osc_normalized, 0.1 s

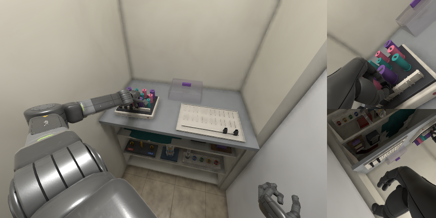R 433 -112 162, 99 -13 0, 12 90 -42, 37, tips 15 20 124, 23 73 126, 7 73 125, -10 40 66, -21 39 60. L 433 665 106, 16 27 -95, -82 -51 -28, 3, tips 16 -34 124, 16 -59 125, 6 -45 63, -10 -43 56, -22 -41 51. Base. Head 44 41. Camera 51 62 657, 55 52 -65, 69 -72 0

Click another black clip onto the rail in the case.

[0.000, 0.000, 0.000, 0.000, 0.000, 0.000, 0.21, 0.000, 0.000, 0.000, 0.000, 0.000, 0.000, 0.000, 0.000, 0.000, 0.000, 0.000, 0.000, 0.000, 0.000, 0.000, -0.004, 0.011, -0.015, -0.057, -0.024, -0.001, 1.00, 0.000, 0.000, 0.000, 0.000, 0.000, 0.000, 0.000, 0.000, 0.000, 0.000, 0.000, 0.000, 0.000, 0.000, 0.000, 0.000, 0.000, 0.000, 0.000, 0.000]
